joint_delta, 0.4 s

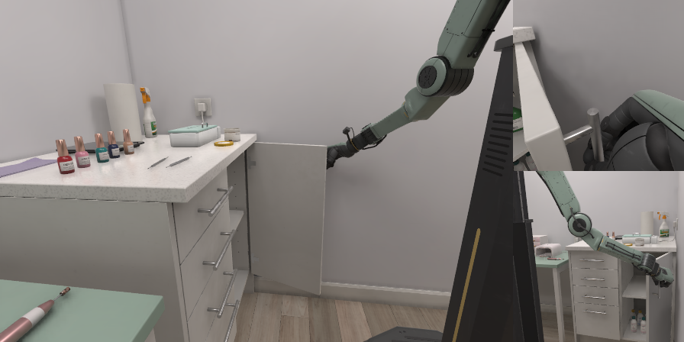R joints -19 17 47 62 -41 -34, 544 342 235, -27 58 -77, 90 43 1, 0, tips 22 49 148, 31 62 148, 5 71 150, -14 52 67. Torso joints 768. Camera -554 433 527, 95 16 -26, 16 -99 -3

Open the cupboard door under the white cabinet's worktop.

R504502498494496506501t500498500i500502500m500501500r500500500
